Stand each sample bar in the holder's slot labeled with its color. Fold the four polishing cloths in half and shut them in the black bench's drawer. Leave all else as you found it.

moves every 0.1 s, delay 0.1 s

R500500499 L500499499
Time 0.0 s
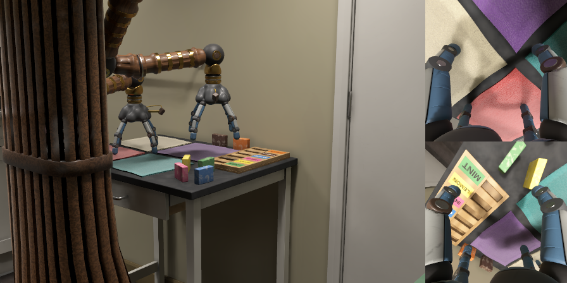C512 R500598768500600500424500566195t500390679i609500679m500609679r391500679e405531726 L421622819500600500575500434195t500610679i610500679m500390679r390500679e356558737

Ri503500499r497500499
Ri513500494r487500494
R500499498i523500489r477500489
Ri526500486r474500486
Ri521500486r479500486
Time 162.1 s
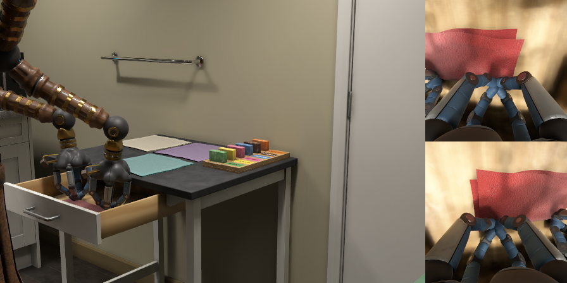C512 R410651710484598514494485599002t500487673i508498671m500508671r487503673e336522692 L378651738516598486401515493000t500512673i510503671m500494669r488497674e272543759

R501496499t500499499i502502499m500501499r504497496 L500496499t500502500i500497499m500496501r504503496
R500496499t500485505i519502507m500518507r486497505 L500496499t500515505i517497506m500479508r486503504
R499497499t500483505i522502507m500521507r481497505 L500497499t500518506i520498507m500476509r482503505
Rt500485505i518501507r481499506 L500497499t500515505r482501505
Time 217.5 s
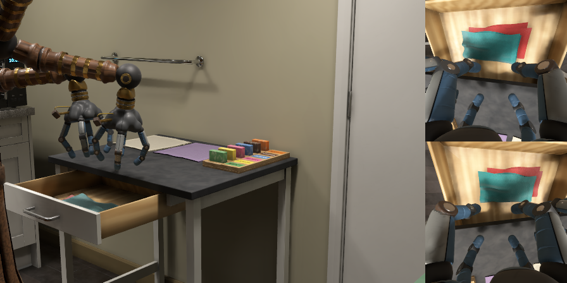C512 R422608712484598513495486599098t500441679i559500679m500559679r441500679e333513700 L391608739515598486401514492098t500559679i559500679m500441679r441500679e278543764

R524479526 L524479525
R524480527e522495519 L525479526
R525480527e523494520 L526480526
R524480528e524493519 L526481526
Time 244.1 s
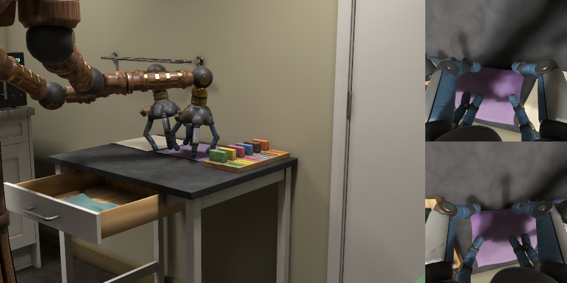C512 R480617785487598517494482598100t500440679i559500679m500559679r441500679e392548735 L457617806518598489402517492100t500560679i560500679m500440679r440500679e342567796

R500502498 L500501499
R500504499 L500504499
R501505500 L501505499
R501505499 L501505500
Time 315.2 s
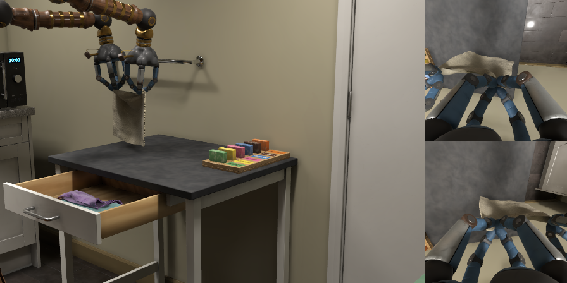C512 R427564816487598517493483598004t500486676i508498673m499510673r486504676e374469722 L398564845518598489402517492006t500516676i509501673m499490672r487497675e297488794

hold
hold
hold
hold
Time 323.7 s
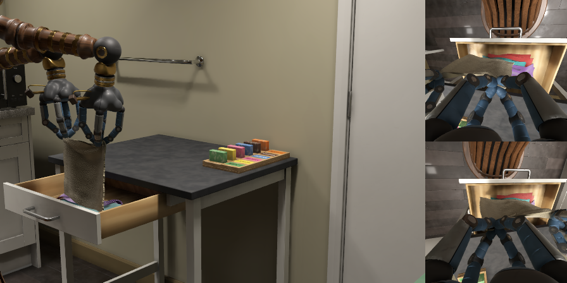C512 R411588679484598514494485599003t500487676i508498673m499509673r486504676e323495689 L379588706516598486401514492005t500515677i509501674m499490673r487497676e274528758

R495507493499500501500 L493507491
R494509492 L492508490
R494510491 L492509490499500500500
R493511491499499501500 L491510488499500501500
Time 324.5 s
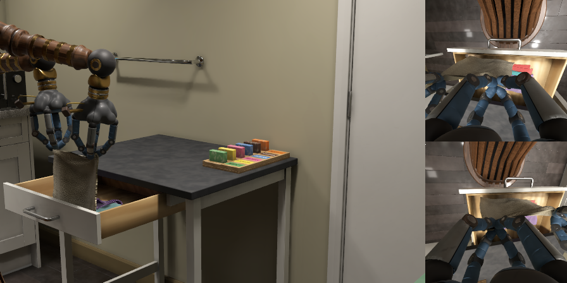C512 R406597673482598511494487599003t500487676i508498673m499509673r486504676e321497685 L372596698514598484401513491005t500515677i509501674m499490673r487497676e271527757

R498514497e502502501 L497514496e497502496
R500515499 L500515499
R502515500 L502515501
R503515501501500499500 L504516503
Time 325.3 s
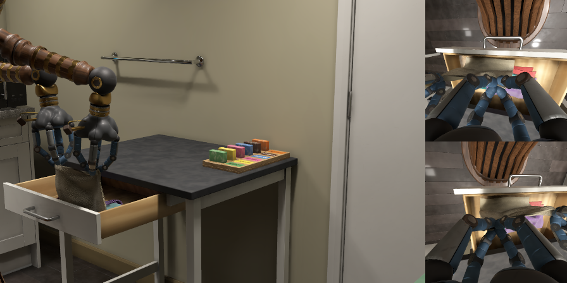C512 R407610675483598513494486599003t500487676i508498673m499509673r486504676e324502684 L374610700514598485401513491005t500515677i509501674m499490673r487497676e271529756

R506512506501500499500 L508512508501500499500
R507512506501500499500 L509512508501500499500i489499493
R507512507501500499500 L508512508502500499500r516503491
R507511507501500499500 L508511509e502503496
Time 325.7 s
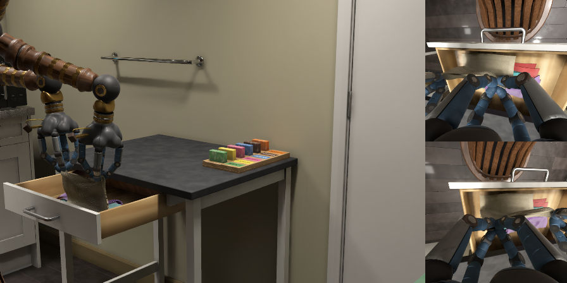C512 R410616678484598514494485599003t500487676i508498673m499509673r486504676e327505684 L377615704516598486401515492005t500516677i509501674m500490674r487497676e273529756

R508510508501500499500 L509510510501500499500t500488493
R508509508501501499500 L509510510501500499500
R508509508502500499500 L510509510501500499500
R508509508502500499500 L510509510501500499500m500512493
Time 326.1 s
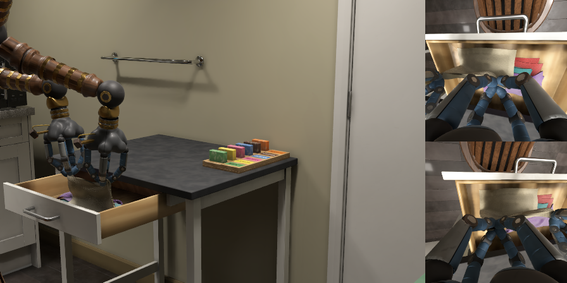C512 R413620682485598515494484599003t500487676i508498673m499509673r486504676e330507684 L381620709517598488402516492005t500515677i509501674m500490674r487497676e275530754

R509508508 L509508508501500499500
R508506508501500499500 L508507508502500499500
R506505506 L507506507
R504505505501500499500 L506505506501500499500
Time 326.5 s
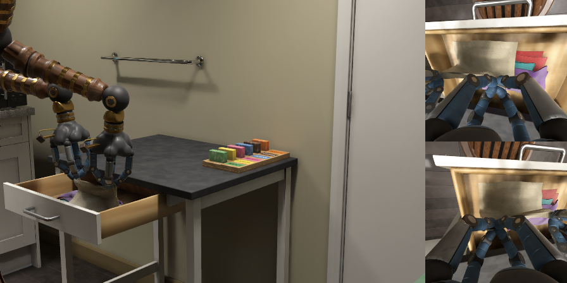C512 R417624686487598516493483598003t500487676i508498673m499509673r486504676e333509684 L385624713518598489402517493005t500515677i509501674m500490674r487497676e277531754

R504504504 L505504505
R504503502501500499500 L503503504
R503502501 L502501502r516503490
R502501500 L502500500501500499500
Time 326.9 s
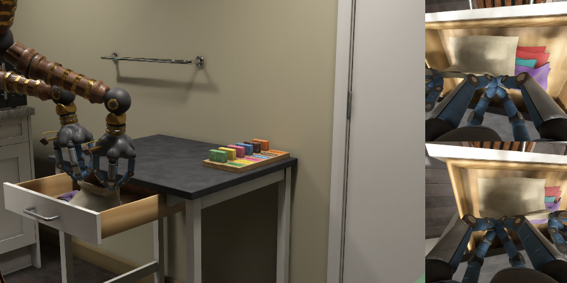C512 R419626688488598517493482598003t500487676i508498673m499509673r486504676e335510684 L387626716518598490402518493005t500515677i509501674m500490674r487497676e279531754

L501500499
hold
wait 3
R499500499
hold
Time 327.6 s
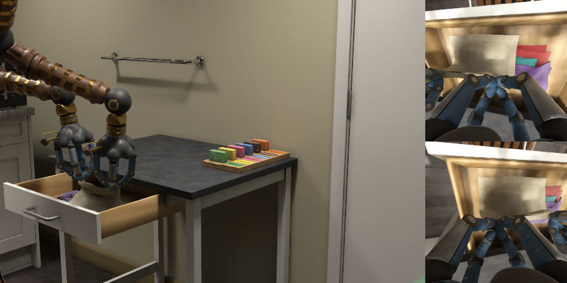C512 R419626688488598517493482598003t500487676i508498673m499509673r486504676e335511684 L388626716519598490402518493005t500515677i509501674m500490674r487497676e278531754

hold
hold
R499501498 L499501497
R498503497 L498503496499500501500
R497505495499500501500e503500502 L496505495
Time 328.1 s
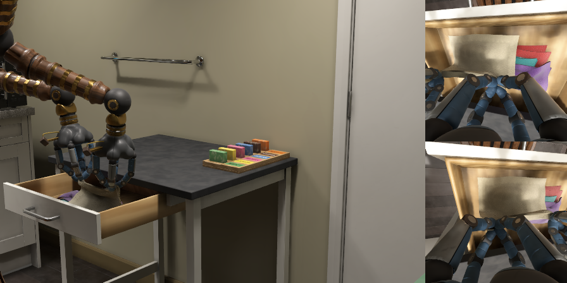C512 R419626688488598517493482598003t500487676i508498673m499509673r486504676e335511684 L387626716519598490402518493005t500515677i509501674m500490674r487497676e278531754

R496507493 L495506493499500501500
R495509493499500501500 L494508492499500501500
R494510492499500501500 L494509491499500501500
R494510492498500501500 L493509490499500501500
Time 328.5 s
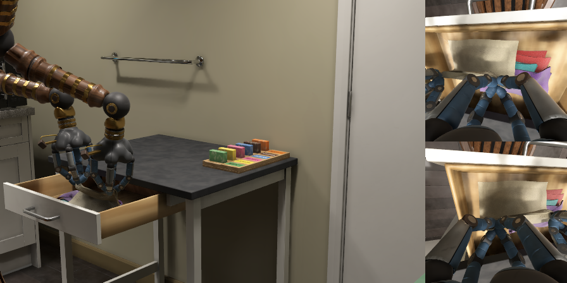C512 R417629686486598516493483598003t500487676i508498673m499509673r486504676e335511683 L385629713518598489402517492005t500515677i509501674m500490674r487497676e278532753

R494509492498500501500 L493510490498500502500
R494510492498500502500 L493510491
R494511492498500502500 L493510491498500502500
R494510491498500502500 L493510492498500502500
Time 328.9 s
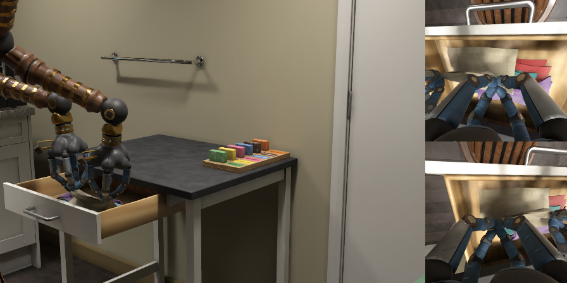C512 R414634683484598513494486599003t500487676i508498673m499509673r486504676e336513682 L382634710516598486401515492005t500516677i509501674m500490674r487497676e278533752

R494510491498500502500 L494510492498500502500
R494510492498500502500 L494510492498500502500
R494510493498500502500 L493510491498500502500
R495510493498500502500 L493510491498500502500e499503494
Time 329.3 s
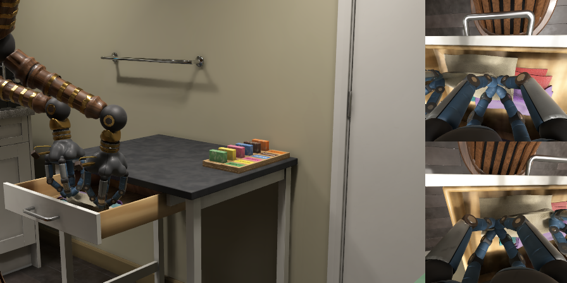C512 R411639680481598510494489599003t500486676i508498673m500509673r486504676e337514681 L379638706513598483401511492005t500516677i509501674m500491674r487497676e279533750

R495510492498500502500 L494510492498500502500
R495509492498500501500 L494509492498500502500
R495508493498500501500 L495508493498500502500
R496505495 L496505494
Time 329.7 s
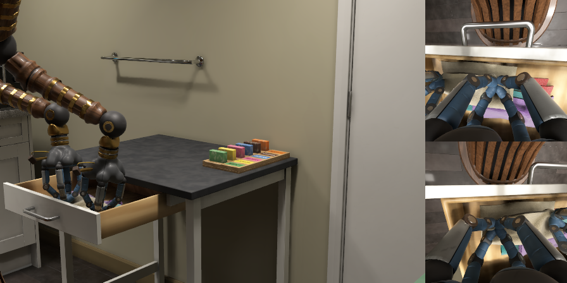C512 R409643677479598507495492599003t500486676i508498673m500509673r486504676e338516680 L376643703510598480401508491005t500516677i509501674m500491674r487497676e279535748

R498503496499500501500 L498503496
R499502498 L499502498
L500500499499500500500
hold
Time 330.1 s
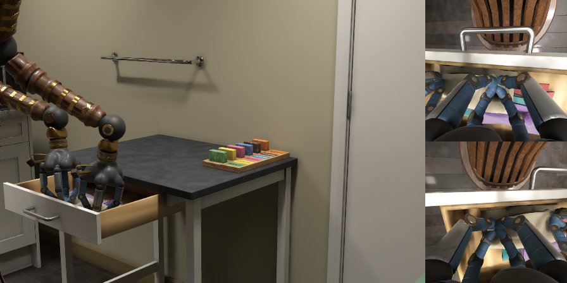C512 R408645675478597505495493600003t500486677i508498673m500509673r486504676e339517679 L375645701509597479401507491005t500516677i509501674m500491674r487497676e279535748

hold
L499500499
R500499499t500508495i492502495m500492495r514496491 Lt500490494i491499494m500509494r514503492
R500498499t500501498i502502500m500501500r504496497 L500498499t500497497i501499499m500500499r504503497
R500497499t500493501i512502504m500511504r494496501 L500497499t500505500i511499503m500490503r493503501
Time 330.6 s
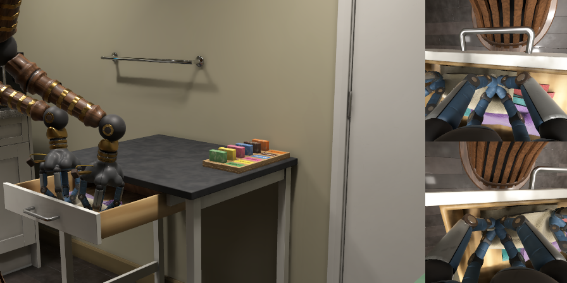C512 R408645675478597505495493600003t500486677i508498673m500509673r486504676e339517679 L375645701509597478401507491005t500516677i509501674m500491674r487497676e279535748

R500497499t500485502i520502505m501520505r484496502 L500497499t500513502i520498505m500481505r484503503
R500498499t500491502i513501504m500512504r489497503 L500497499t500508502i513499504m500488504r489503503
R500498499t500490501i512500502m500511502r488499502 L501497499t500509501i511500502m500488502r488501502
R500497499t500493500i509500501m500508501r492500501 L501497499t500507500i508500501m500491501r492500501
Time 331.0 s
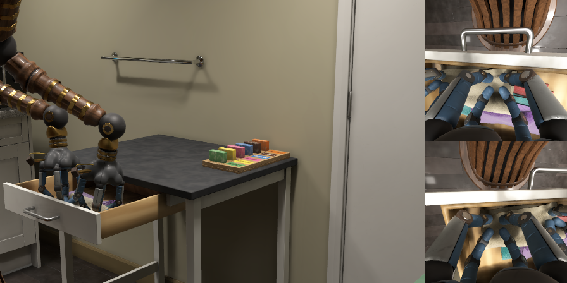C512 R408644675478597505495493600031t500474678i524500678m500525678r475500678e338516680 L375644701509597478401507491030t500526679i525500678m500476678r475500678e279534748

R500497499r494500500 L500497498r494500500
hold
Ri501500500
hold
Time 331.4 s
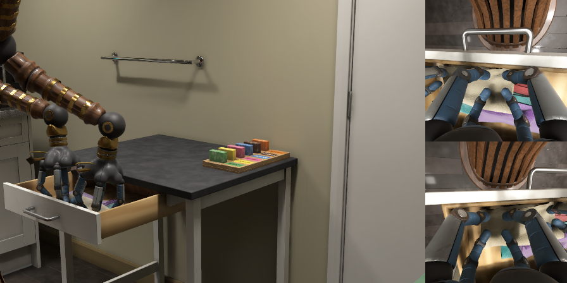C512 R407643676478597505495493600046t500467678i533500679m500533679r467500679e338516680 L375643701509597478401507491046t500533679i533500679m500467679r468500679e278534749

hold
R500496499 L500496499
R500492499 L501492499
R500487499 L501488500
R500483500e497492507 L501484500
R500480500 L501481500
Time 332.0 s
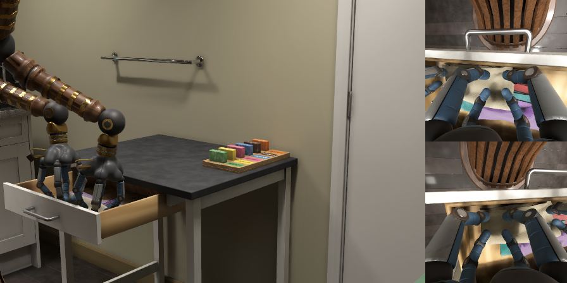C512 R408640676478597505495493600046t500467678i533500679m500533679r467500679e336515680 L375640702509597478401507491046t500533679i533500679m500467679r468500679e278534750

R500479500 L500480501501500500500
R501479498501500500500 L498480501
R501478498502500499500 L496480501501500500500
R502478497502500499500 L494481502502500499500e490495506
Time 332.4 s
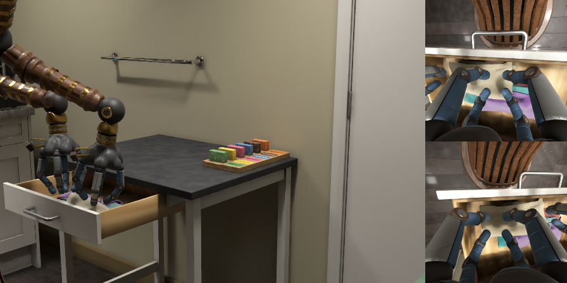C512 R408631676478597506495493600046t500467678i533500679m500533679r467500679e334511683 L375631702509597479401507491046t500533679i533500679m500467679r468500679e276532752

R502479496502500499500 L493481503502500498500e487494506
R503479495502500498500 L492481504502500498500
R503479495502500498500 L491482504502500498500
R503479495502500498500 L491482504502500498500
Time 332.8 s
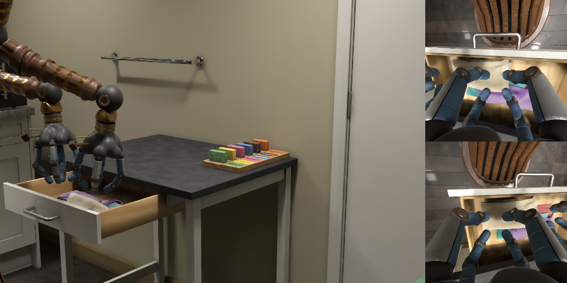C512 R409621675481598509495490599046t500467678i533500679m500533679r467500679e330507684 L372623704512598482401510491046t500533679i533500679m500467679r468500679e271529756

R503479496502500499500 L491482504502500499500
R503480496502500499500 L492483503502500499500
R503482496502500499500 L493485503502500499500
R502487496502500499500e498495503 L495489502502500499500
